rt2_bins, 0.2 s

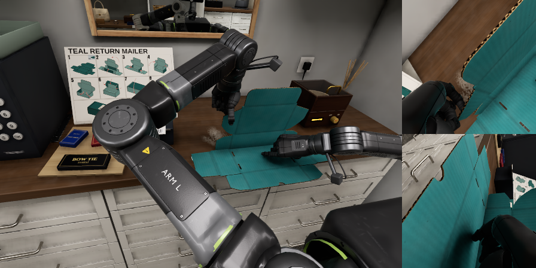R 466 -63 10, 63 -12 -76, 20 98 2, 56, tips 9 -1 125, 11 97 126, 6 44 69, -10 40 61, -21 39 55. L 489 136 157, -29 6 -95, -93 20 30, 37, tips 15 -11 114, 15 -82 115, 6 -43 74, -10 -40 66, -21 -39 59. Base. Camera -15 356 485, 79 -21 -58, -22 -97 6

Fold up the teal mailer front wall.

0 128 128 128 128 128 128 146 128 127 128 128 130 128 128 128 126 128 128 127 128 128 127 157 128 127 128 128 128 157 128 128 128 128 128 128 128 128 128 128 128 128 128 128 128 128 128 128
